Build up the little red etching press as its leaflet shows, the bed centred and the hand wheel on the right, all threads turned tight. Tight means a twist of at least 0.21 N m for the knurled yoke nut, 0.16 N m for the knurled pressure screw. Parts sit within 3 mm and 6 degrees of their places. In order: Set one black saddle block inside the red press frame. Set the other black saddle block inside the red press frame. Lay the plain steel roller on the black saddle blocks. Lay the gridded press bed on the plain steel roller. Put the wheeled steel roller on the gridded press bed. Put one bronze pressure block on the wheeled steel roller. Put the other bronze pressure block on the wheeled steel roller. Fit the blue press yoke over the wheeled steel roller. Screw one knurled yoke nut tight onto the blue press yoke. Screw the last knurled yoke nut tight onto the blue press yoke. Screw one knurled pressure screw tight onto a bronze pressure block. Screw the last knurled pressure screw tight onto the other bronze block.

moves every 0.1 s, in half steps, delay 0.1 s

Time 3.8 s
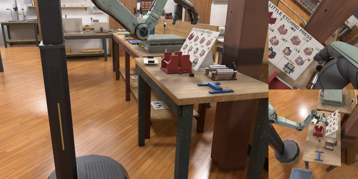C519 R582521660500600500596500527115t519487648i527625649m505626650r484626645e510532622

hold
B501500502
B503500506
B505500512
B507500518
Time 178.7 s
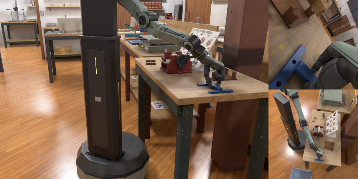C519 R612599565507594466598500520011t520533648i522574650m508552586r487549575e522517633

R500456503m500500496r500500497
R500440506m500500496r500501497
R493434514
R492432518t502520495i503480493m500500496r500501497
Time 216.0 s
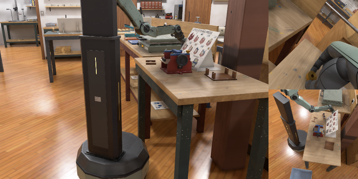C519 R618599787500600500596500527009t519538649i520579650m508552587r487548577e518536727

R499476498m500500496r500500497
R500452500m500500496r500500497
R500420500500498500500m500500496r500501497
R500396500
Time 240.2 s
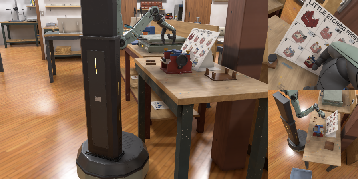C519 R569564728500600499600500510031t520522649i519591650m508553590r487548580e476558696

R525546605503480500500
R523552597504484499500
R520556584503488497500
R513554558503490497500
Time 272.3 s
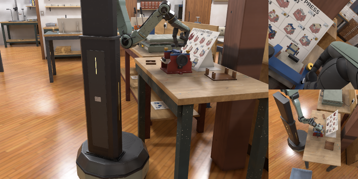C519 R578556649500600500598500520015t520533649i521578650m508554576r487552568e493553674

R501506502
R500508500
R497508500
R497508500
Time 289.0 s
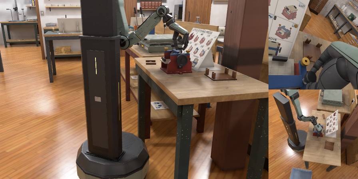C519 R578561648500600500594500466013t515533649i521576650m508554575r487552567e486556682

Rt508520495i502484495
Rt502505499i500496499
Rt500499500i500501500
hold
R500498503t501500500i500501500
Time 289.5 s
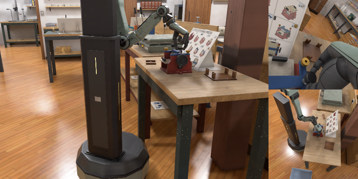C519 R578561649500600500594500465016t514530649i521577650m508554575r487552567e486556682

Rt501500500
Rt501497500i499503500
Rt501496500i499504500
hold
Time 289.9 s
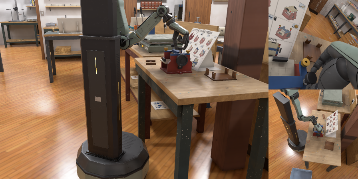C519 R578561649500600500594500466021t515528649i520581650m508554575r487552567e486556682

Rt502500500i500501500m500499506r500498505
R498500501t503502500m500498509r500498506
Rt503502500i500501500m500498509r500499506
R498500501m500501505r500499507
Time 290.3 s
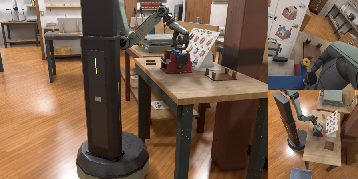C519 R578561649500600500594500466020t518528649i520583650m508551584r487550573e486556682

Rt502501500m500502504r500499506
Rm500500503r500499505
Rm500500503
R500498500t500497500i499503500
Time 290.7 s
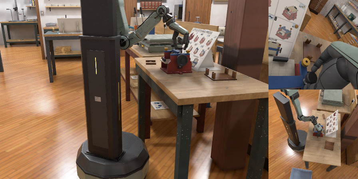C519 R578561649500600500594500466020t519529649i520583650m508552588r487549580e486556682

Rt500496500i499505500
R500490500
R498476501i500502500
R500458500
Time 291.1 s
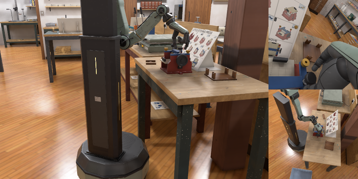C519 R578558649500600500594500466027t519525649i519588650m508553589r487549580e487555682

R500442500
R500432500
R500428500
R500436500
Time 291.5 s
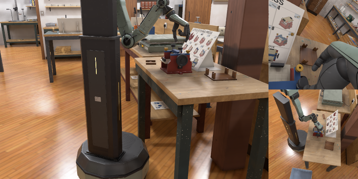C519 R578544649500600500594500465027t519525649i520588650m508553589r487549580e497552678

R500450500
R500470500500500500500
hold
hold
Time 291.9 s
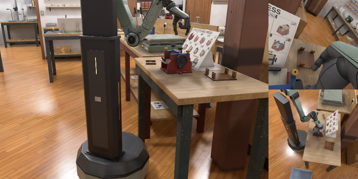C519 R578537649501600500594499465027t519525649i520588650m508553589r487549580e502550675

hold
hold
hold
hold
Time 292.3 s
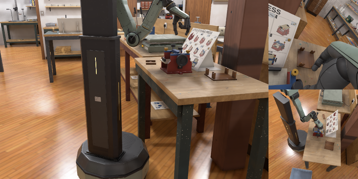C519 R578537649500600500594500465027t519525649i520588650m508553589r487549580e502550675

hold
hold
hold
hold
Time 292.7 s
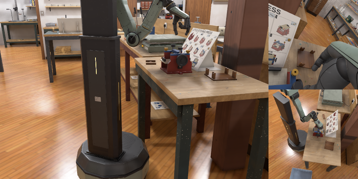C519 R578537649500600500594500465027t519525649i520588650m508553589r487549580e502550675

done
